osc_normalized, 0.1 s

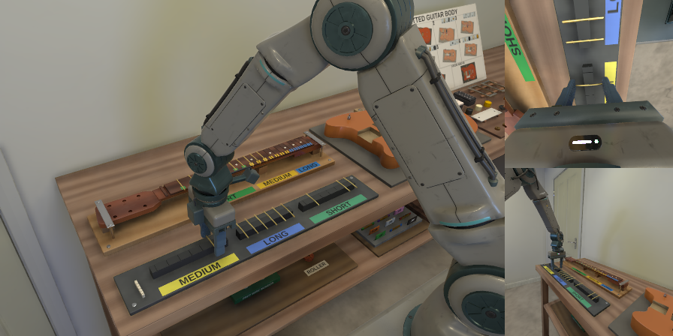R 491 202 23, 1 0 -100, -100 0 -1, 50. Base. Camera -46 468 650, 67 -45 -59, -54 -84 3

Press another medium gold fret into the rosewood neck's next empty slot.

[0.027, -0.033, 0.051, 0.000, 0.000, 0.000, 0.27, 0.000, 0.000, 0.000]
